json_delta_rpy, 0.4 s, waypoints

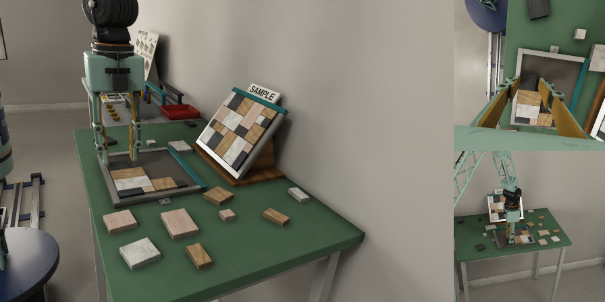R 435 -522 54, 0 0 -100, 100 0 0, 55. Base. Camera 309 -1283 384, 46 80 -38, 88 -47 8

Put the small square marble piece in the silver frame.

{"arm": {"position": {"x": 99.2, "y": 121.3, "z": 1.1}, "rotation": {"roll": 0.0, "pitch": 0.3, "yaw": 1.2}, "grip": 0.20}, "base": {"forward": -0.1, "left": 0.1, "turn_left": 0.0}}
